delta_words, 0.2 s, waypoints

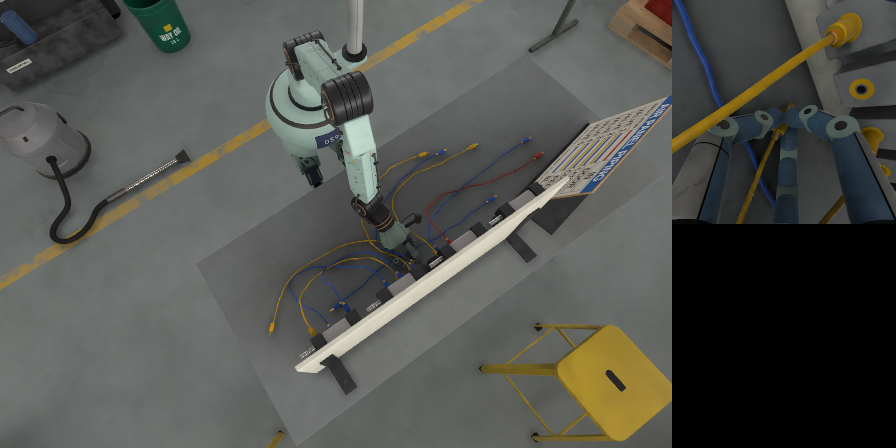R 146 1219 344, 57 58 -58, -42 -40 -81, 6, tips 0 -9 145, 8 4 145, -9 12 147. Base. Camera 2083, -8 93 36, 100 8 0

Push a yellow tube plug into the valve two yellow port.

R up 1 near 1 tipaway 0 close 6t500505498i492496496m510488494 B500500500
